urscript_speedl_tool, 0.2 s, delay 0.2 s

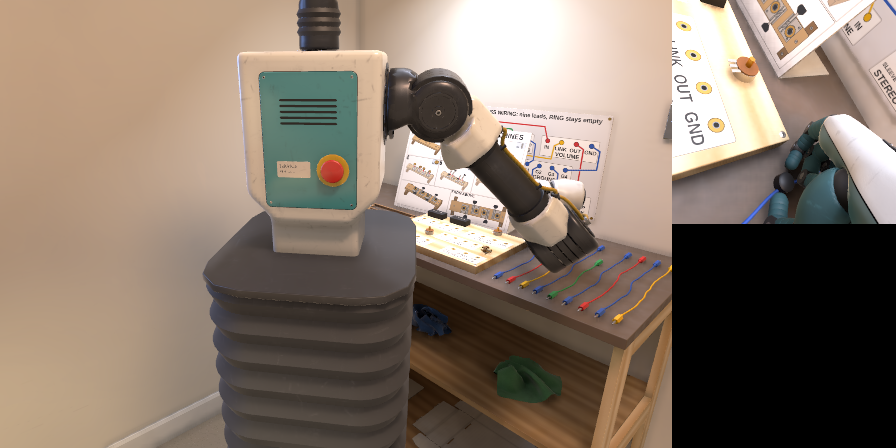R 537 513 1139, 0 100 0, 16 0 99, 14, tips 18 27 107, 17 68 108, 6 43 74, -10 40 66, -21 39 60. Base. Camera 510, -1 35 94, 100 2 0

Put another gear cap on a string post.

speedl(in_tool([0.000, 0.000, 0.000, 0.00, 0.00, 0.00]), a=5)
rq_move(238)
set_thumb([0.000, 0.000, 0.000])
set_index([0.000, 0.000, 0.000])
set_middle([0.000, 0.000, 0.000])
set_ring([0.000, 0.000, 0.000])
set_little([0.000, 0.000, 0.000])
set_base([0.000, 0.000, 0.00])
